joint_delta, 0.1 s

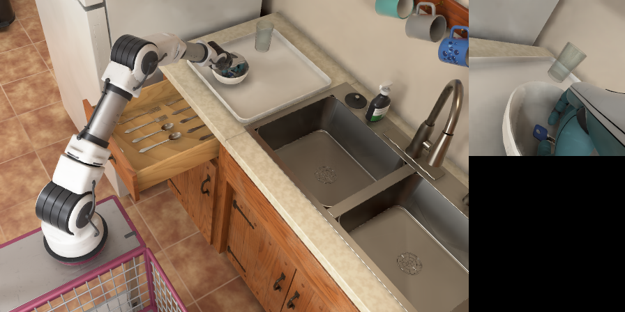R joints 60 48 -11 77 21 9 -12, 605 -849 921, 5 -15 -99, 33 -93 16, 15, tips 17 26 107, 17 67 108, 6 44 67, -10 42 59. Camera -524 -4 2121, 50 -40 -76, -55 -83 7

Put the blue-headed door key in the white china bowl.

R496493493496499512504501t500500500i500501500m500500502r500499502
